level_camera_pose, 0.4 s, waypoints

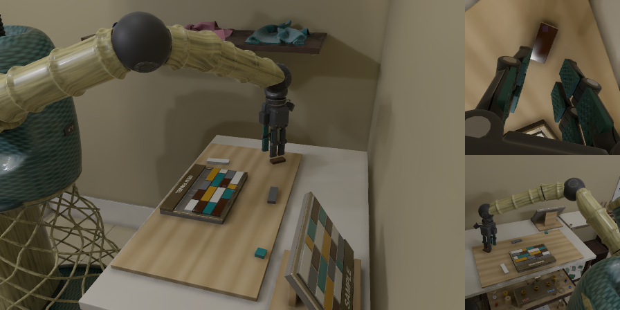R 122 544 1100, -1 100 0, 44 1 -90, 36. Base. Camera 617, -1 46 89, 100 2 0
R531636525499600500544501410036 B500500500

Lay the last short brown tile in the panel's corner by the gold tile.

R535639529499600500539500408036
